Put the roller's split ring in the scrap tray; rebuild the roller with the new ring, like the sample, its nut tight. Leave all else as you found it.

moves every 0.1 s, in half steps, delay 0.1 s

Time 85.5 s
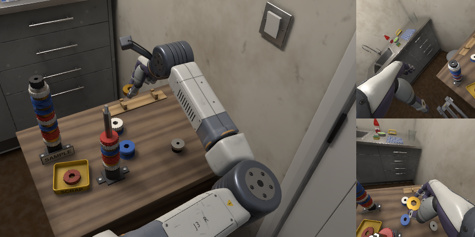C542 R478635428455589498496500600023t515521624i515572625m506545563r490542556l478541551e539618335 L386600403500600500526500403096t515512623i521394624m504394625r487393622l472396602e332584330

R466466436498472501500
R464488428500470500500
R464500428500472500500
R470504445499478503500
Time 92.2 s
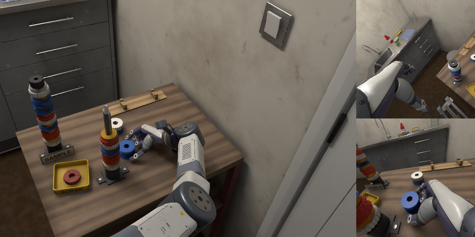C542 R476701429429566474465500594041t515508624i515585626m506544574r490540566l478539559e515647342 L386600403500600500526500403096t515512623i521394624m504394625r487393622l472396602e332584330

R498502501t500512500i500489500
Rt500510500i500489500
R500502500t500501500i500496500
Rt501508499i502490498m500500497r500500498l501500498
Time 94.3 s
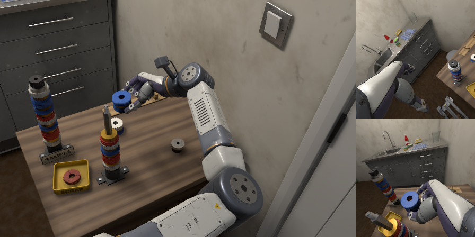C542 R475646427430566473464500593029t515517624i515576626m506545563r490542556l478542551e534627338 L386600403500600500526500403096t515512623i521394624m504394625r487393622l472396602e332584330

R495414480499498503500
R487440462
R480470443500498500500
R474492428
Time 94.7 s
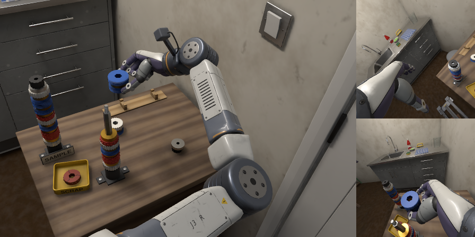C542 R473628422430566473464500593029t515517624i515576626m507545563r490543556l478542551e537621337 L386600403500600500526500403096t515512623i521394624m504394625r487393622l472396602e332584330

R476498428
R482502443
R487504464
R494502483
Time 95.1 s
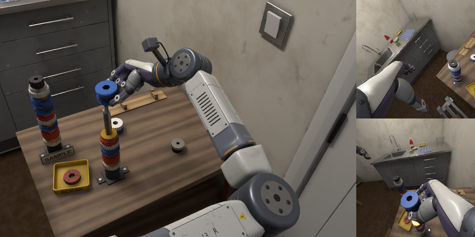C542 R468627408430566473463500593029t515517624i515576626m506545563r490543556l478542551e545618327 L386600403500600500526500403096t515512623i521394624m504394625r487393622l472396602e332584330

hold
R500498500
Rt503518497i501482496
hold
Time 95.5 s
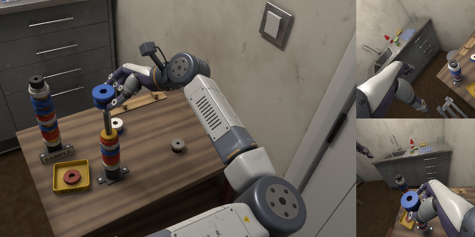C542 R467628406430566472463500593029t515517624i515576626m506545563r490543556l478542551e546617325 L386600403500600500526500403096t515512623i521394624m504394625r487393622l472396602e332584330

hold
R502504499500502500500
R503512501500504500500
R503522501500504500500
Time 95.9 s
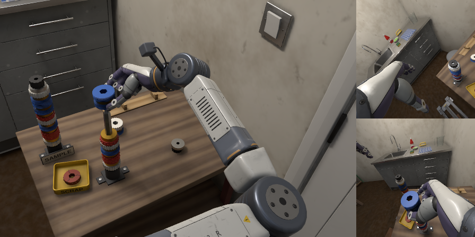C542 R467628406430566473464500593029t516516625i514576625m506545563r490543556l478542551e546617325 L386600403500600500526500403096t515512623i521394624m504394625r487393622l472396602e332584330

R502532499
R502534499500502500500
R502530499
R500522500
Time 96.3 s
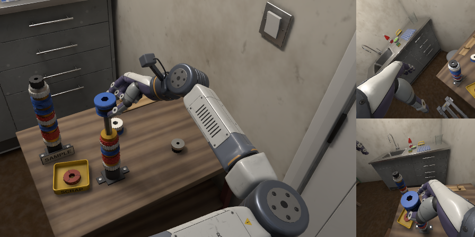C542 R468636406429566474466500594029t516516625i514576625m506545563r490543556l478542551e547618323 L386600403500600500526500403096t515512623i521394624m504394625r487393622l472396602e332584330

R500514500
R500506500
Rt501518497
R500500500
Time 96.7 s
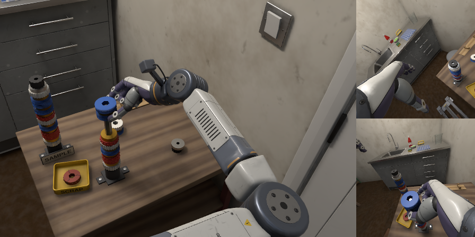C542 R468638406429566474466500594029t516516625i514576625m506545563r490543556l478542551e547618323 L386600403500600500526500403096t515512623i521394624m504394625r487393622l472396602e332584330

hold
R500502500
R500512500e502496499
R500528500t500518497
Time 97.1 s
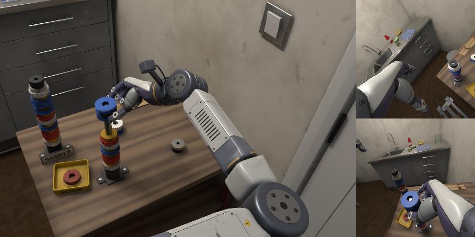C542 R468638406429566474466500594029t516516625i514576625m506545563r490543556l478542551e547619323 L386600403500600500526500403096t515512623i521394624m504394625r487393622l472396602e332584330

R502546499
R502562499
R500558500
R500546500
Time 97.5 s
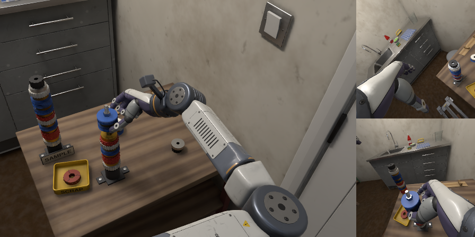C542 R468649406429566474466500594029t515516624i514576625m506545563r490543556l478542551e547620322 L386600403500600500526500403096t515512623i521394624m504394625r487393622l472396602e332584330

R500530500
R500514500
R500504500
hold
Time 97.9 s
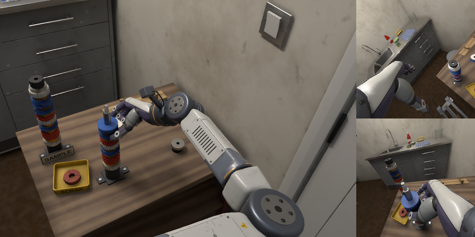C542 R468654406429566474466500594029t514516624i514576625m506545563r490543556l478542551e546623322 L386600403500600500526500403096t515512623i521394624m504394625r487393622l472396602e332584330

R502500499
hold
Rt501514498i502486498
R500500500t500505500i501495500
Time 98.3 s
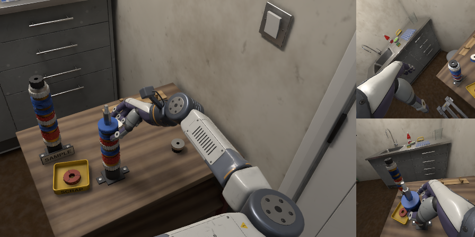C542 R468655406429566474466500594029t514516624i514576625m506545563r490543556l478542551e546623322 L386600403500600500526500403096t515512623i521394624m504394625r487393622l472396602e332584330

Rt500499500i500501500
Rt500497500i500503500
R503498501t500495500i500505500
R512494504t500492500i500509500m500499505r500498504l500499504
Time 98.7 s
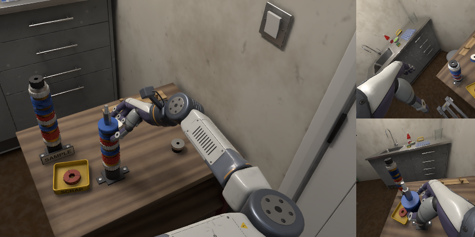C542 R468655406429566474466500594033t514514625i514579626m506545563r490543556l478542551e546623322 L386600403500600500526500403096t515512623i521394624m504394625r487393622l472396602e332584330

R524492508t501494500i501507500m500499506r500499503l500499503
R542492517t501497500i501503500m500500506r500498507l501498506
R556496527500504500500m500500506r500499504l500500503
R556514539500512500500m500500505r500500504l500500503
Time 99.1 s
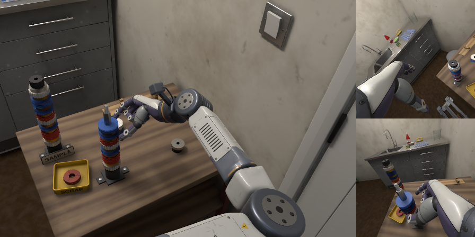C542 R474653409429566475466500594043t515508625i515586626m507544569r490541561l478540555e547622322 L386600403500600500526500403096t515512623i521394624m504394625r487393622l472396602e332584330

R547536547500520500500m500499504r500500502l500500502
R526556556500526500500r500500502
R508566565500528500500
R485566571500530500500r500500502l501500501e466534536
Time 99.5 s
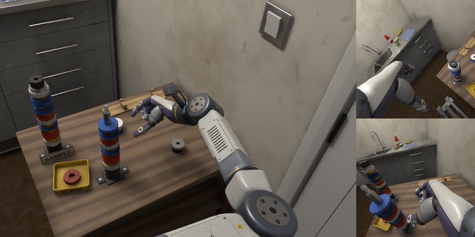C542 R483661420426566486481500598042t515508625i515585626m507543574r490541564l478540558e545625323 L386600403500600500526500403096t515512623i521394624m504394625r487393622l472396602e332584330

R467564573500530500500r500499501e459532540
R459562574500528500500r500499501
R460564574500528500500l500499501
R469564573501530497500
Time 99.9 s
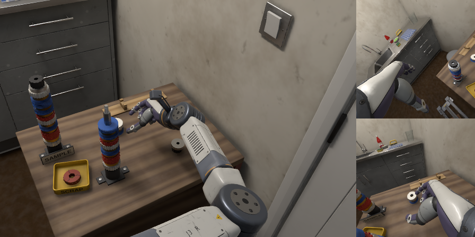C542 R476675436424565500501501600042t515508625i515585626m507543574r490540566l479540559e536633332 L386600403500600500526500403096t515512623i521394624m504394625r487393622l472396602e332584330

R477562568501530497500
R485548552502522499500
R491532533502516499500
R495516517
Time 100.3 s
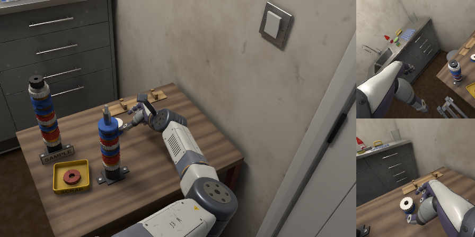C542 R472687450426566515520500598042t515508625i515585626m507543574r490540566l478539560e523640340 L386600403500600500526500403096t515512623i521394624m504394625r487393622l472396602e332584330

R498506507500504500500
hold
hold
hold
R496506501
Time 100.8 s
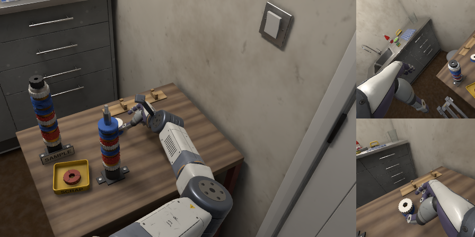C542 R472688451426566516521500598042t515508625i515585626m507543574r490540566l478539560e522641341 L386600403500600500526500403096t515512623i521394624m504394625r487393622l472396602e332584330

R491516503
R480530505
R473540508
R473540508
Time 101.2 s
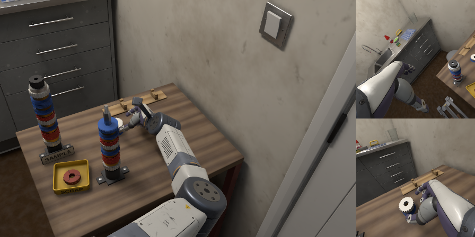C542 R469692451426566516521500598042t515508625i515585626m507543574r490540566l478539560e520642342 L386600403500600500526500403096t515512623i521394624m504394625r487393622l472396602e332584330

R477536506
R482528504
R486522503
R491512503
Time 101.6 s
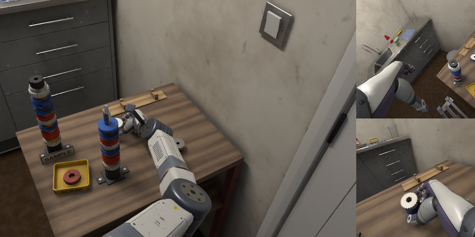C542 R464699453426566516521500598042t515508625i515585626m507543574r490540566l478539560e513647343 L386600403500600500526500403096t515512623i521394624m504394625r487393622l472396602e332584330

R494508502t500504500i500495500
R497504503t500510500i500489500
R498504501t500510500i500489500
Rt500510500i500489500
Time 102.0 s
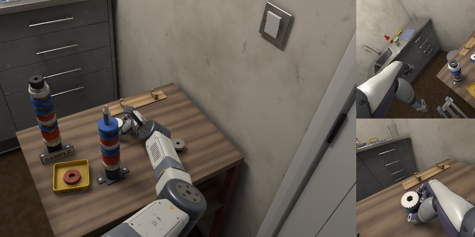C542 R463701453426566516521500598033t515513625i515578626m507543574r490540566l478539560e511648344 L386600403500600500526500403096t515512623i521394624m504394625r487393622l472396602e332584330

Rt500499499i500497499
Rt500506499i501491498m500500499r500500499l501501499
Rt501513498i502484497m500500497r500500497l501500497
R500498500t501517498i502484497
R500490500t501519497i502482497m500500497r500500497l501500497
R500478500t501519497m500500497r500500497l501500497
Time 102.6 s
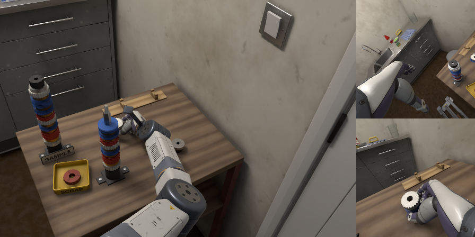C542 R463701453427566516521500598030t515514624i515574625m507543571r490540563l479539557e511648344 L386600403500600500526500403096t515512623i521394624m504394625r487393622l472396602e332584330

R499458498m500500497e530472502
R502438493500498500500i502482496m500500497r500500497l500500498e542460500
R502420482500492500500e550456493
R503408471500488500500t503518497m500500497r500501497l500501498e555454489
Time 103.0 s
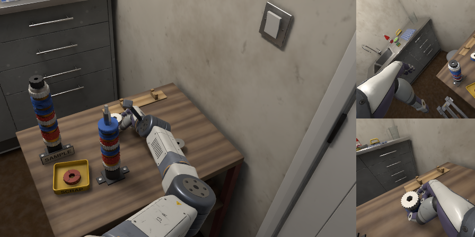C542 R463691452426566515521500598030t514515624i515575626m507543567r490540560l479539554e519641344 L386600403500600500526500403096t515512623i521394624m504394625r487393622l472396602e332584330

R504400464500484500500e555454482
R506394462500482500500e551454482
R503394461500482500500m500501498r499501498l500501499e545456482
R503392461501482502500e540456481
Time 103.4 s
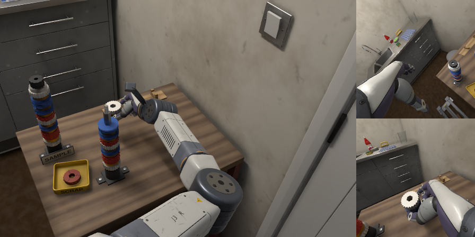C542 R464674445426566508511500599030t515515624i515574626m507543565r491541558l479540552e528633341 L386600403500600500526500403096t515512623i521394624m504394625r487393622l472396602e332584330

R503394461501482502500
R503396461498482501500m500501499r500502499l500501499
R503396461498482501500
R503396461500482500500
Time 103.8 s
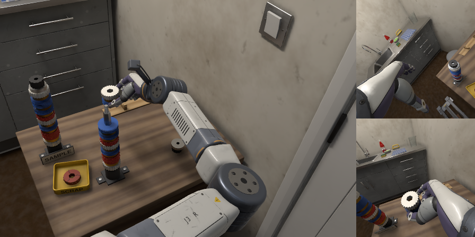C542 R464651437425566499499500600030t515515624i515574626m507544563r490542556l478541551e535624337 L386600403500600500526500403096t515512623i521394624m504394625r487393622l472396602e332584330

R504402458500482500500
R505414454500482500500
R505440443501480502500
R507468432501478502500
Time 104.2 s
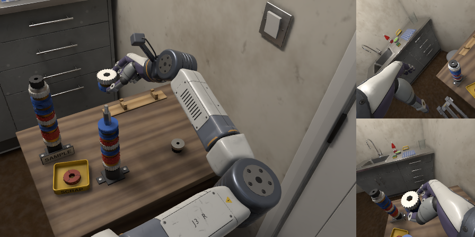C542 R465631427426566489486500599030t515515624i515574626m507545563r490543556l478542551e539618335 L386600403500600500526500403096t515512623i521394624m504394625r487393622l472396602e332584330

R509492425498476501500
R507500423498478501500
R504504441500482500500
R503502461500488500500
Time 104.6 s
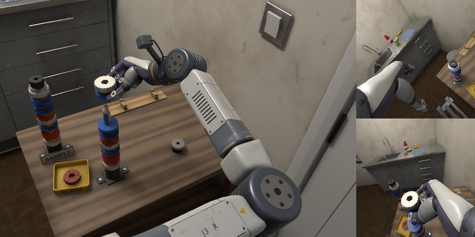C542 R467627411428566478470500596030t515515624i515574626m507545563r490543556l478542551e545615327 L386600403500600500526500403096t515512623i521394624m504394625r487393622l472396602e332584330

R502500482
hold
R500500500
R500500500
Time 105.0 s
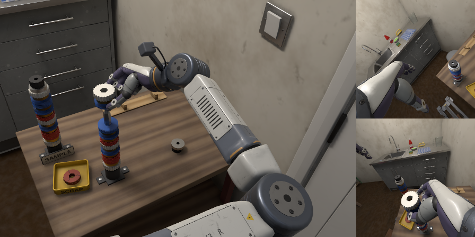C542 R467628406430566474465500594030t515515624i515574626m507545563r490543556l478542551e547614324 L386600403500600500526500403096t515512623i521394624m504394625r487393622l472396602e332584330

R500502500
R500506500
R500512500
R503522501e503496497
R503532501
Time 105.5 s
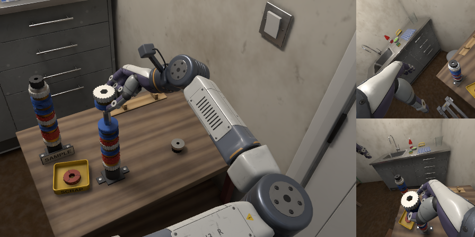C542 R467629406430566474465500594030t515515624i515574626m507545563r490543556l478542551e547614324 L386600403500600500526500403096t515512623i521394624m504394625r487393622l472396602e332584330

R500532500
R500530500
R500522500
R500514500
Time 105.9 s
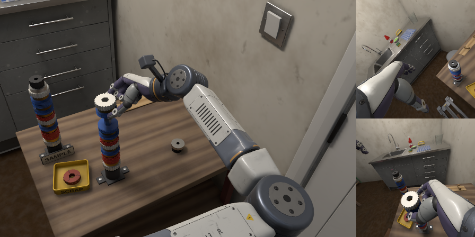C542 R467636406430566474465500594030t515515624i515574626m507545563r490543556l478542551e548614323 L386600403500600500526500403096t515512623i521394624m504394625r487393622l472396602e332584330

hold
hold
hold
R502510499
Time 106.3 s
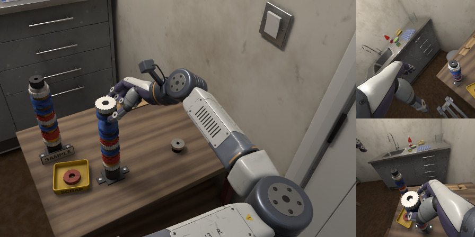C542 R467638406429566474466500594030t516515624i515575626m507545563r490543556l478542551e548615323 L386600403500600500526500403096t515512623i521394624m504394625r487393622l472396602e332584330

R502522499t500518497
R499532498
R499532498
R502524499
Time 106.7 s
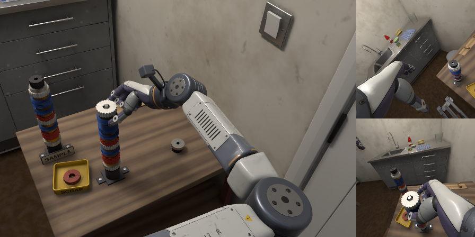C542 R467642406429566474466500594030t515515624i515575626m507545563r490543556l478542551e548616323 L386600403500600500526500403096t515512623i521394624m504394625r487393622l472396602e332584330

R502514499
hold
hold
hold
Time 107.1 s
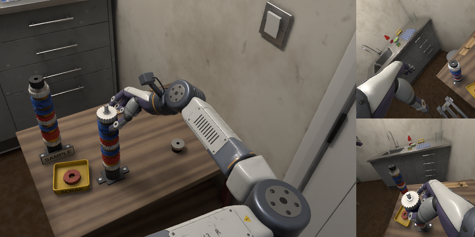C542 R467646406429566474466500594030t515515624i515575626m507545563r490543556l478542551e547617323 L386600403500600500526500403096t515512623i521394624m504394625r487393622l472396602e332584330

R500500500t501509499i501490498
R502502499t499500500i500499500
R502500499t500498500i500502500
R502496499t500496500i500504500
R510494503t500491500i500510500m500499503r500499502l500499501
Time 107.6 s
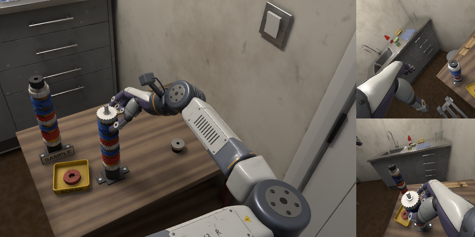C542 R467646406429566474466500594033t514514624i515577626m507545563r490543556l478542551e547617323 L386600403500600500526500403096t515512623i521394624m504394625r487393622l472396602e332584330

R522492507t500494500m500499507r500497503l501497503
R541490515t500497500i500505500m500498507r500498506l501498505
R556486520m500499507r500499504
R561488523t501501500m500500505r500500503l500500502
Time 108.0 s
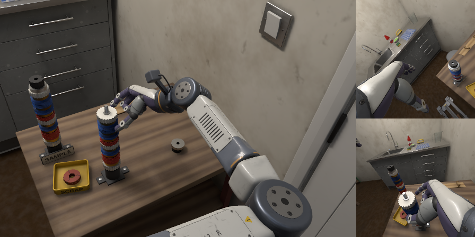C542 R472644408429566474466500594043t514507624i515586626m507544569r490540559l479539554e548616322 L386600403500600500526500403096t515512623i521394624m504394625r487393622l472396602e332584330

R559490522r500500502l500500502
R544494516r500500502
R527498511r500500502l500500502
R513500506r500500502l500500502
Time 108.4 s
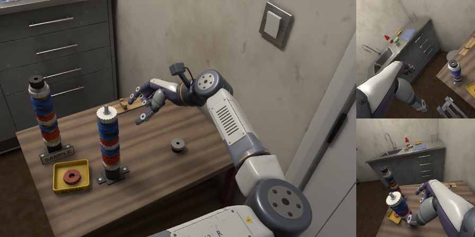C542 R484642412429566474466500594042t515508624i515586626m507544574r490540563l478539557e547616323 L386600403500600500526500403096t515512623i521394624m504394625r487393622l472396602e332584330

Rr500500502
Rr500500502l501500502
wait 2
Rt500498500i501503500m499500504
Rt500492501i503510501m499503522
